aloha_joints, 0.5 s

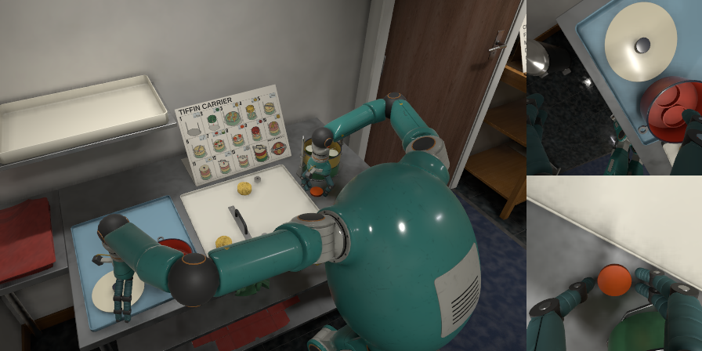R joints 93 63 -75 124 -98 82 -113, 401 -140 817, -1 1 -100, 96 27 0, 56, tips 0 -36 146, 12 37 147, -12 37 146. L joints 88 118 -82 96 -70 73 -48, 371 588 910, 1 -1 -100, 71 -70 1, 126, tips 0 96 131, 12 -95 133, -12 -95 133. Torso joints 413. Base. Camera -344 722 1844, 59 -48 -65, -64 -77 -1
[1.529, 2.067, -1.437, 1.672, -1.221, 1.281, -0.845, 1.00, 0.000, 0.096, 0.131, 0.012, -0.095, 0.133, -0.012, -0.095, 0.133, 1.622, 1.094, -1.305, 2.160, -1.703, 1.434, -1.980, 0.44, 0.000, -0.036, 0.146, 0.012, 0.037, 0.147, -0.012, 0.037, 0.146, 0.413, 0.000, 0.000, 0.000]

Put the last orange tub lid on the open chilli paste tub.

[1.530, 2.067, -1.437, 1.672, -1.221, 1.282, -0.844, 1.00, 0.000, 0.095, 0.132, 0.012, -0.095, 0.133, -0.012, -0.095, 0.133, 1.621, 1.094, -1.306, 2.158, -1.701, 1.434, -1.983, 0.23, 0.000, -0.026, 0.145, 0.012, 0.026, 0.146, -0.012, 0.028, 0.147, 0.413, 0.000, 0.000, 0.000]
